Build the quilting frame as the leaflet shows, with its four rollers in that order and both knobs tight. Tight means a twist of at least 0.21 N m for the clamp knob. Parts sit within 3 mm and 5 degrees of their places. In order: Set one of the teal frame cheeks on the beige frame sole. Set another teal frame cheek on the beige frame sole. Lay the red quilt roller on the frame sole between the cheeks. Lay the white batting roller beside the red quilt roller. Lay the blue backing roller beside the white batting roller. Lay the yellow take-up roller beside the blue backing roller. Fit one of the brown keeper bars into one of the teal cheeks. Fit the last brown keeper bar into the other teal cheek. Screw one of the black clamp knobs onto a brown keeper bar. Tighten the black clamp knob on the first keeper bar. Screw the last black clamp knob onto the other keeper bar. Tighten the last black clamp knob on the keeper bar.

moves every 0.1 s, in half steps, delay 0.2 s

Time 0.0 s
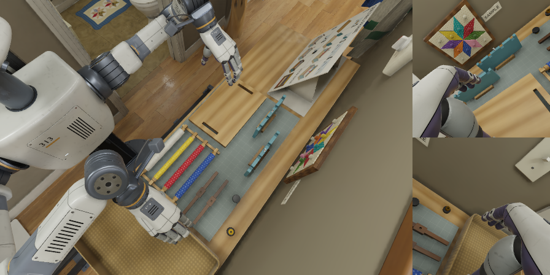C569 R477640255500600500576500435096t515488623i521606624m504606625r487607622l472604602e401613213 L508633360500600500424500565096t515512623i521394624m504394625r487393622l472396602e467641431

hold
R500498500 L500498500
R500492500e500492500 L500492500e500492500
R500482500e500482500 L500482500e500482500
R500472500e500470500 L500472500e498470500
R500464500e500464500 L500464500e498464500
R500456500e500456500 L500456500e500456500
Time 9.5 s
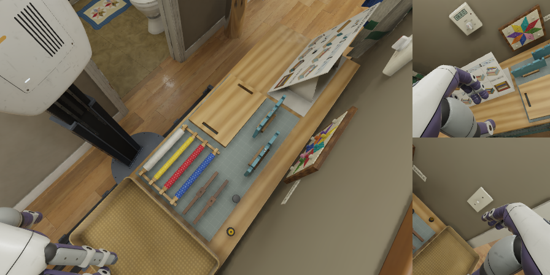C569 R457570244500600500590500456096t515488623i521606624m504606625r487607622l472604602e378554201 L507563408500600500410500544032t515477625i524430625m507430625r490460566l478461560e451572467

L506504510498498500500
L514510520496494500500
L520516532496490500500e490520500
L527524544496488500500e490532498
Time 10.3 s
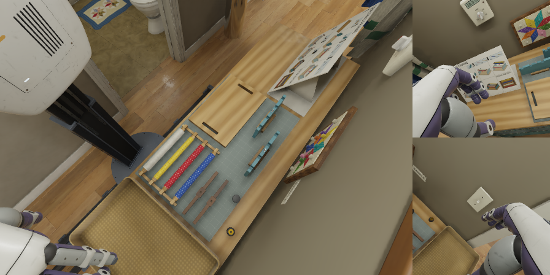C569 R457570243500600500590500456096t515488623i521606624m504606625r487607622l472604602e378554201 L515571419500600494406502534032t515477625i524430625m507430625r490460566l478461560e447581467

L547590557490486504500e490574480
L547604547492488506500e498580472
L548618533492490508500e505584462
L550632515492494510500e511586452
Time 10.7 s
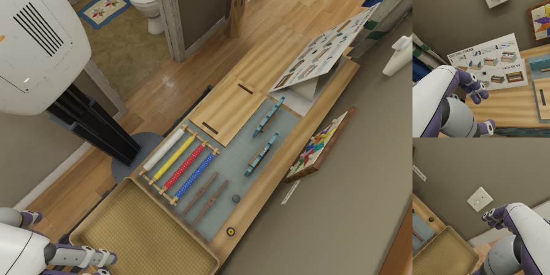C569 R457570243500600500590500456096t515488623i521606624m504606625r487607622l472604602e378553201 L523585429498599488403501525032t515477625i524430625m507430625r490460566l478461560e445591464

L552638491494498510500e519584444
L554644465496504510500e529584434
L557646437498508510500e535584421
L563642407498510506500e541580407
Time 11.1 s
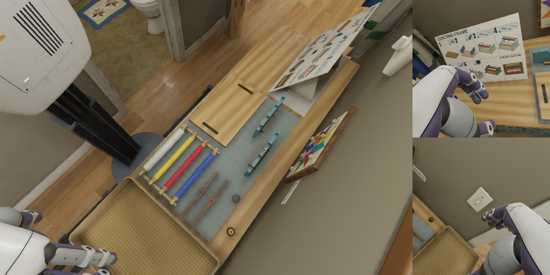C569 R457570244500600500590500456096t515488623i521606624m504606625r487607622l472604602e378553201 L534615430490598482403494523032t515477625i524430625m507430625r490460566l478461560e449612452

L564632379500514502500e544576393
L564616355504520496500e546566385
L560594335506524494500e548552383
L553568325508526490500e548538385
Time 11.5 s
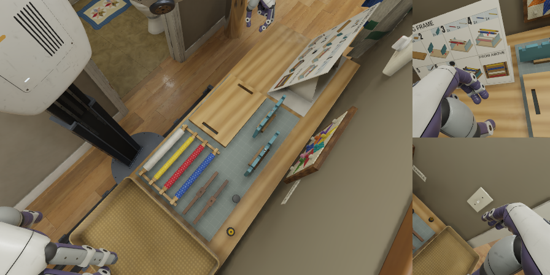C569 R457570244500600500590500456096t515488623i521606624m504606625r487607622l472604602e378553201 L547642407485597483406491533032t515477625i524430625m507430625r490460566l478461560e458627431

L545542325510526488500e546524389
L538522335510526486500e543514397
L532506346510526484500e537504407
L524496368510524484500e531498422
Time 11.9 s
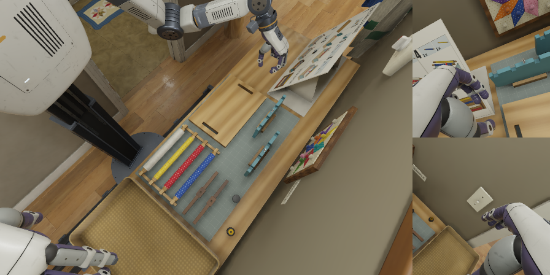C569 R457570243500600500590500456096t515488623i521606624m504606625r487607622l472604602e378553201 L556652377488599491412494547032t515477625i524430625m507430625r490460566l478461560e466632414

L516490390508520486500e523496436
L511490418506514488500e517496452
L507492444504510492500
L504494472502506496500
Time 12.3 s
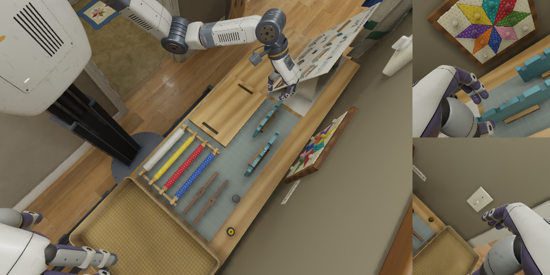C569 R457571243500600500590500456096t515488623i521606624m504606625r487607622l472604602e378553201 L561652351497600499420499560032t515477625i524430625m507430625r490460566l478461560e473632397

L500498490
hold
hold
hold
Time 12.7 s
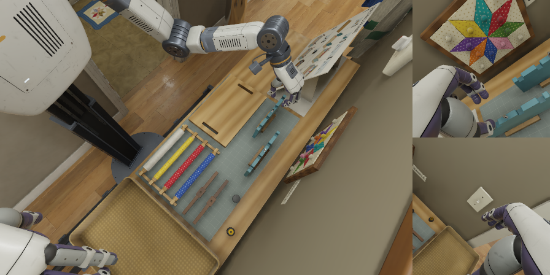C569 R457570243500600500590500456096t515488623i521606624m504606625r487607622l472604602e378553201 L561651346500600500423500563032t515477625i524430625m507430625r490460566l478461560e474631393

L500514500
L500530500
L500552500
L502562502
L500558500
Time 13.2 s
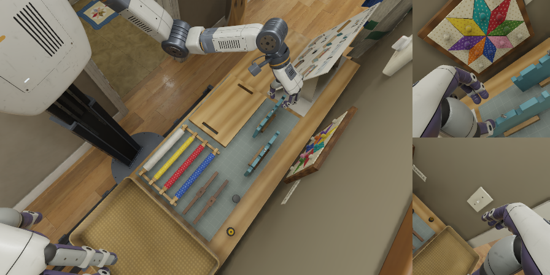C569 R457570243500600500590500456096t515488623i521606624m504606625r487607622l472604602e378553201 L561655346500600500422500563032t515477625i524430625m507430625r490460566l478461560e473632393

L500542500498500498500
L500524500
L500508500
hold
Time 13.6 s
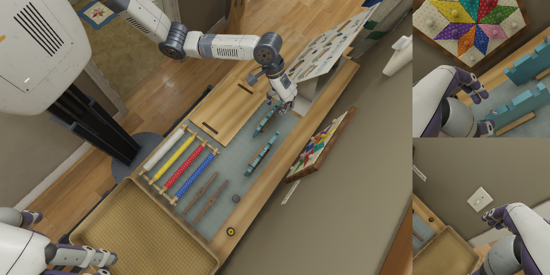C569 R457570243500600500590500456096t515488623i521606624m504606625r487607622l472604602e378553201 L561665346500600500423500563032t515477625i524430625m507430625r490460566l478461560e471634393

hold
hold
L500522500502498500500
L498544500
L498564500502500502500
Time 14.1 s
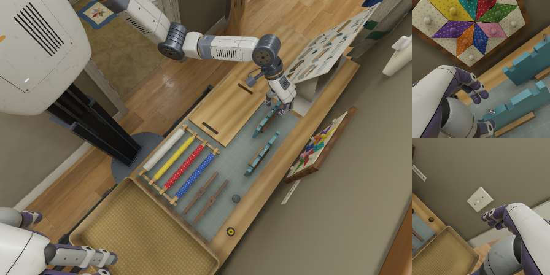C569 R457570243500600500590500456096t515488623i521606624m504606625r487607622l472604602e378553201 L561666346500600499422501563032t515477625i524430625m507430625r490460566l478461560e470634393

L500568500
L500562500
L498548500
L500526500
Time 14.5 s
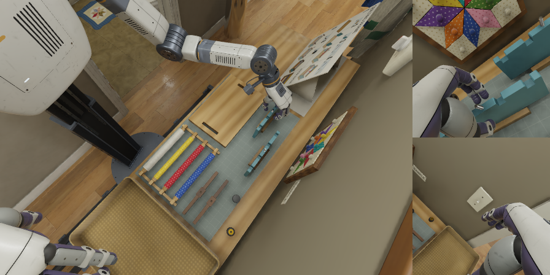C569 R457570243500600500590500456096t515488623i521606624m504606625r487607622l472604602e378553201 L561678346499600501422499563032t515477625i524430625m507430625r490460566l478461560e468636392

R500500500
hold
Lr500500502
hold
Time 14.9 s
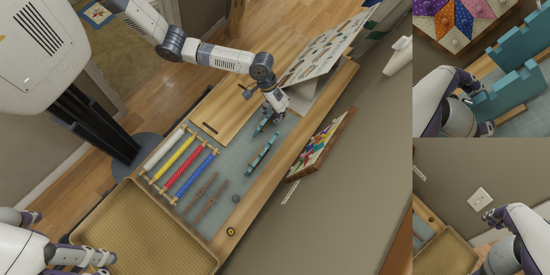C569 R457570244500600500590500456096t515488623i521606624m504606625r487607622l472604602e378553201 L562682346500600500422500563032t515477625i524430625m507430625r490460565l478461560e468636392

Lt500494500i500504500m500505500
Lr500500501
Li500504500m500505500
Lt500495500i500504500m500505500
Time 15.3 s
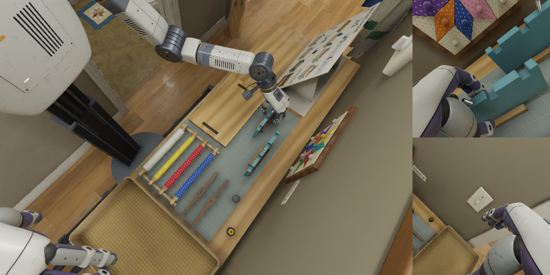C569 R457570243500600500590500456096t515488623i521606624m504606625r487607622l472604602e378553201 L562682346500600501422500563030t515476625i524431625m507431625r490460565l478461560e468636392

Lt500496500i500504500m500505500
Lt500496500i500504500m500506500
Lt500495500i500504500m500506500
Lt500495500i500504500m500506500
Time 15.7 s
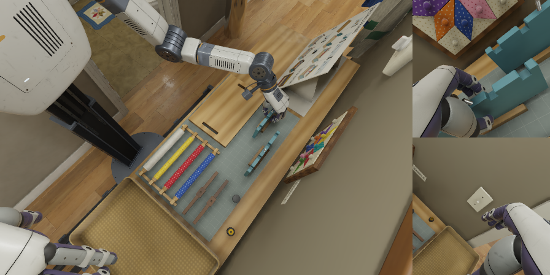C569 R457570243500600500590500456096t515488623i521606624m504606625r487607622l472604602e378553201 L562682346500600501422500563017t515469625i524436625m507438626r490460565l478461560e468636392

Lt500495500i500504500m500501499
Lt500500499i500504500
Lt500496499i500501500m499504499
Lt501491497i499502499m499507498r500499500l501500499
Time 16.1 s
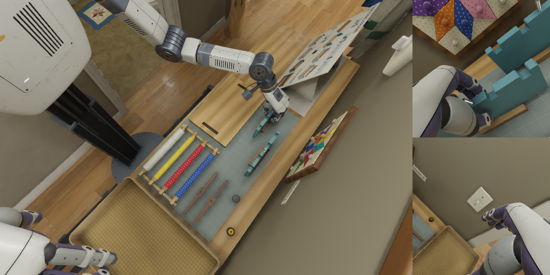C569 R457570243500600500590500456096t515488623i521606624m504606625r487607622l472604602e378553201 L562682346500600500422500563010t515465625i524441625m507441626r490460565l478461560e468636392

Lt501485496i498505498m499509497r500499498l501500497
Lt501484495i498506498m500510496r500500497
L496492500i499506498r500500497l501500497
L496470500r500500497
L492452514500490500500t501487495i500504498m499508496r500500497l500500498
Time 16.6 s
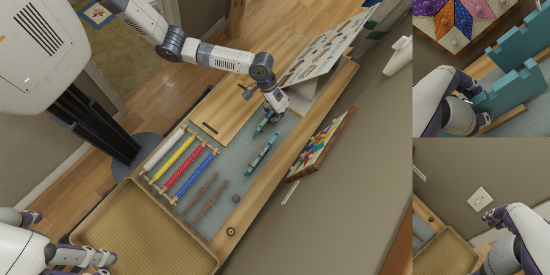C569 R457570243500600500590500456096t515488623i521606624m504606625r487607622l472604602e378553201 L562683346500600500422500563008t515464625i523442625m506442626r490459563l479460557e468636392

L484448534500470498500t501489497i500503499m499507497l500500498e470516510
L473460550500452500500t501488496r500499497l500500498e452526505
L471474554500444500500t500487496i499505499m499508497l500499498
L473488552500440500500t500486495i499507498m499508496l500499498
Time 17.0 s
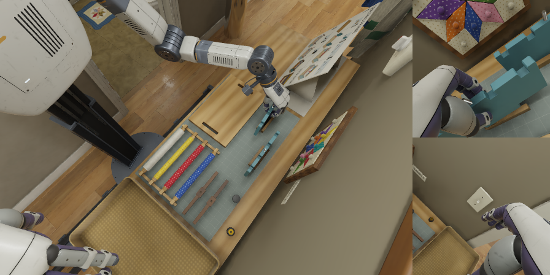C569 R457571243500600500590500456096t515488623i521606624m504606625r487607622l472604602e378553201 L560675349500600501417500556008t516464625i524441625m507442626r490460559l479460555e465637394

L475496550502438500500t500485495m499509496r500499498l500499498e458520495
L475500548502436500500e466514500
L477500548502436500500r499499499l500499499e476510508
L475502546500438500500r499499499e480506504
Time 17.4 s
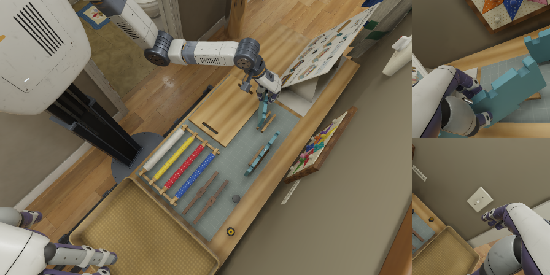C569 R457570243500600500590500456096t515488623i521606624m504606625r487607622l472604602e378553201 L554672360500600500402500518008t516464625i524441625m506442626r490459557l478459552e455642393

L475502546500438500500e486504506
L475502546500438500500e490502504
L477502548502436500500e494504496
L475502550502438502500e500500502
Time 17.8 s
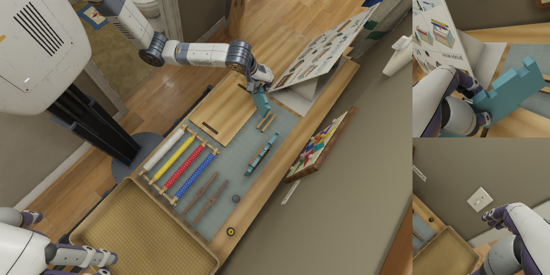C569 R457570244500600500590500456096t515488623i521606624m504606625r487607622l472604602e378553201 L548672371500600500405500470008t516464625i524441625m506442626r490457556l478458551e450644395

L473502552500440502500
L475504552500446500500e496502496
L479508542500458500500
L484508528502474502500
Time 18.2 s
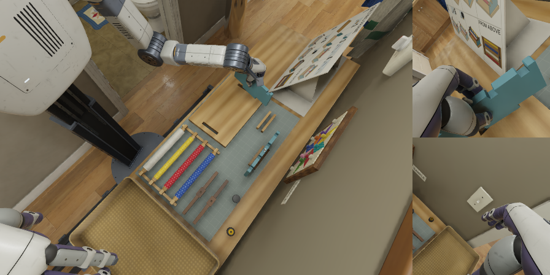C569 R457570243500600500590500456096t515488623i521606624m504606625r487607622l472604602e378553201 L543673381500600500426500433008t516464625i524441625m506442626r490457555l478458551e449645394

hold
hold
hold
hold
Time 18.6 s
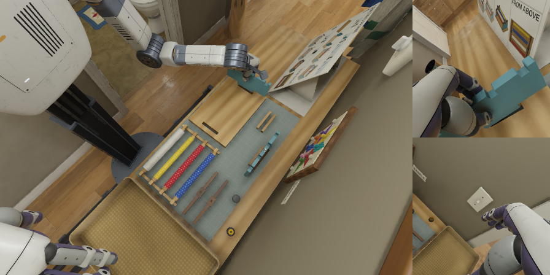C569 R457570243500600500590500456096t515488623i521606624m504606625r487607622l472604602e378554201 L541674386499600501438500422008t516464625i524441625m506442626r490457555l478458551e448645393

L500500500
L500502502502506496500
L500504502502512494500
L500504502500510492500
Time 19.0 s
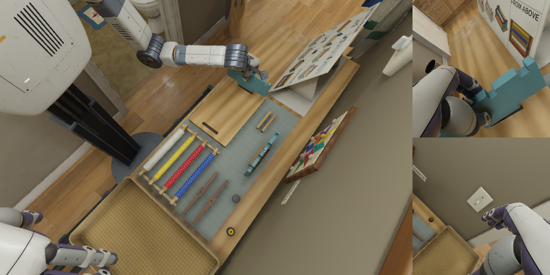C569 R457570243500600500590500456096t515488623i521606624m504606625r487607622l472604602e378554201 L541674386499600501437500422008t516464625i524441625m506442626r490457555l478458551e449645393

L500502502496504492500
L496504502494500492500
L496506500496500494500t499485495i498507497m500508497
L496510500498500496500
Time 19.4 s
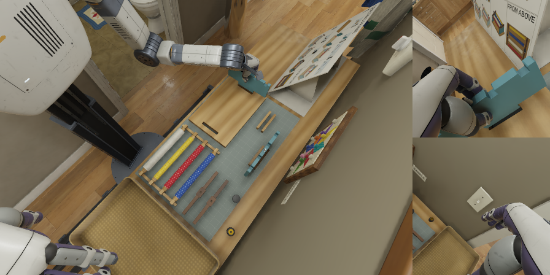C569 R457570243500600500590500456096t515488623i521606624m504606625r487607622l472604602e378554201 L541675386505600499433503426008t516464625i524441625m506442626r490457555l478458551e445646396

L498510500
L498508500
L500504500
L502502500
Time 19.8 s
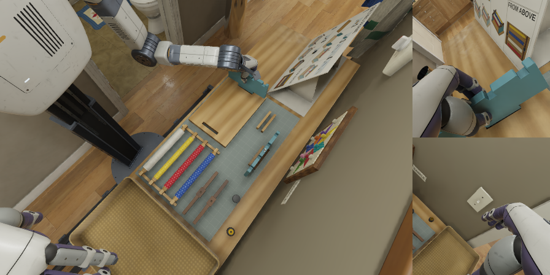C569 R457570243500600500590500456096t515488623i521606624m504606625r487607622l472604602e378554201 L540677386507600498433503426008t515464625i523442625m507442627r490457555l478458551e443646396

L502502502
L502502504
hold
L498502502
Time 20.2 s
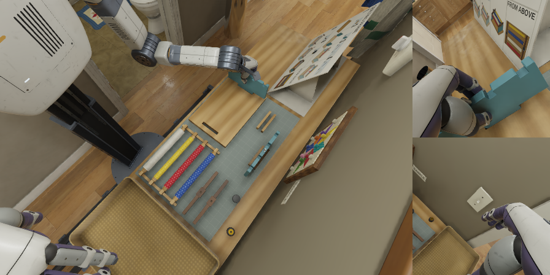C569 R457570243500600500590500456096t515488623i521606624m504606625r487607622l472604602e378554201 L541678386507600498433503426007t515464625i523442625m507442627r490457555l478458551e443646396

L496502502502500502500
L498502498504500506500
L502504496506500508500
L504506496
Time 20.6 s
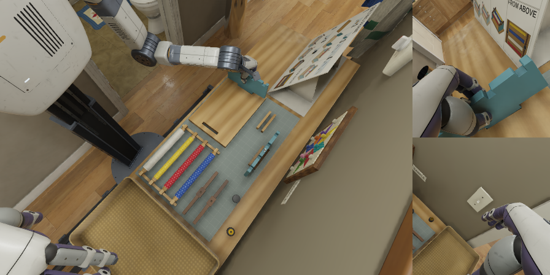C569 R457570243500600500590500456096t515488623i521606624m504606625r487607622l472604602e378554201 L540678387505600500433503425008t515464625i523442625m507442627r490457555l478458551e443646396

L504510496504500504500
L502512498
L502514498
L502500500
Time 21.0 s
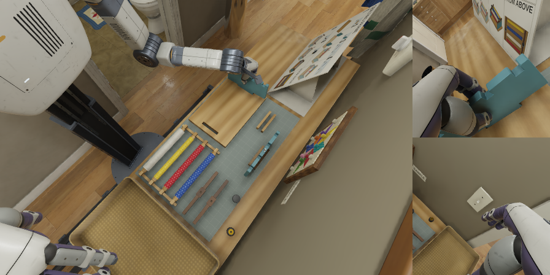C569 R457570243500600500590500456096t515488623i521606624m504606625r487607622l472604602e378554201 L541679386502600502433503425007t515464625i523442625m507442627r490457555l478458551e445646395

hold
L502500500
hold
hold
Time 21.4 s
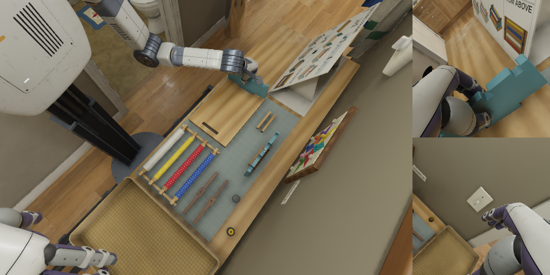C569 R457571243500600500590500456096t515488623i521606624m504606625r487607622l472604602e378554201 L541679386502600502433503425007t514464625i523442625m507442627r490457555l478458551e445646395

hold
L502490498500502500500
L502480498
L502472498
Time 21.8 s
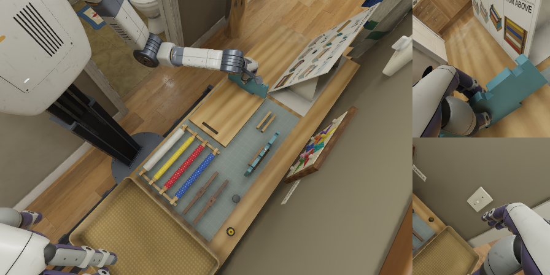C569 R457570243500600500590500456096t515488623i521606624m504606625r487607622l472604602e378554201 L541679386502600502433503426007t515464625i523442625m507442627r490457555l478458551e445646395

L500472498498500500500t501485495i499506498m499509495
hold
L498492500
hold
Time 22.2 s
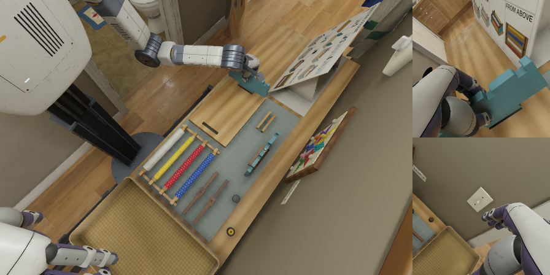C569 R457570243500600500590500456096t515488623i521606624m504606625r487607622l472604602e378554201 L541674386502600501433502426007t515464625i523442625m507442626r490457555l478458551e446646395

hold
hold
L502502500502498502500
L504506500506496506500
L504506500506496506500
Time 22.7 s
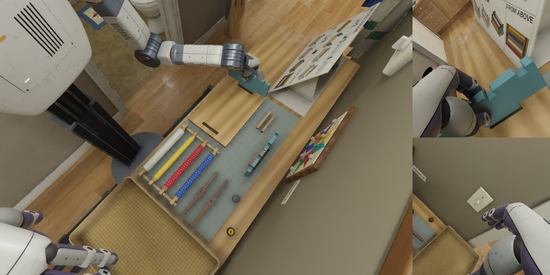C569 R457570243500600500590500456096t515488623i521606624m504606625r487607622l472604602e378554201 L541674386502600501433502426008t515464625i523442625m506442626r490457555l478458551e446645395

L502504500500498500500
L498504500496500496500
L494506502494500494500e488502518
L494508502496500494500
